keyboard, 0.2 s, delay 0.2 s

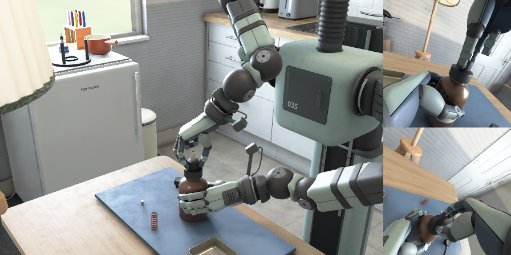R 4 464 857, 0 100 -1, -100 1 4, 19, tips 13 24 104, 20 54 105, 5 56 105, -8 36 47. L 4 544 859, -70 35 63, 67 0 74, 60, tips 13 -5 105, 18 -78 105, 3 -78 106, -10 -77 102. Base. Camera 1417, 0 40 91, 100 0 0

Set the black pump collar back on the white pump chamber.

R> a1 w1 q7 z4 thumb 0 -1 0 index 0 1 0 middle 0 1 0 L> x15
